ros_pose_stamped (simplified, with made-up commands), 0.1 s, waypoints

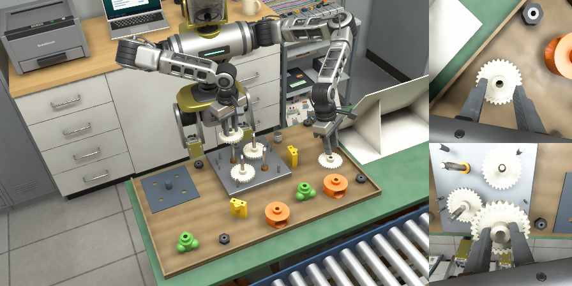R 423 -40 175, 0 0 -100, 36 -93 0, 25. L 518 279 75, 20 14 -97, 59 -81 0, 37. Base. Camera 1457 -288 1065, -74 14 -66, 26 96 -9
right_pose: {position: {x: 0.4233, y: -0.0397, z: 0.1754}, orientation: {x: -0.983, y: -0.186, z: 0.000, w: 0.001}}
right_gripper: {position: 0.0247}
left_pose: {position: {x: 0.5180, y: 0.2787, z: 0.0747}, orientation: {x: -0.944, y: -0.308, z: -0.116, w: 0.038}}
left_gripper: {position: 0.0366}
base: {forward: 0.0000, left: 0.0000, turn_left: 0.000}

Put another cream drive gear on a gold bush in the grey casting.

right_pose: {position: {x: 0.4234, y: -0.0394, z: 0.1515}, orientation: {x: -0.983, y: -0.186, z: -0.002, w: 0.000}}
right_gripper: {position: 0.0141}
left_pose: {position: {x: 0.5182, y: 0.2769, z: 0.0551}, orientation: {x: -0.946, y: -0.301, z: -0.114, w: 0.038}}
base: {forward: -0.0003, left: 0.0001, turn_left: 0.000}
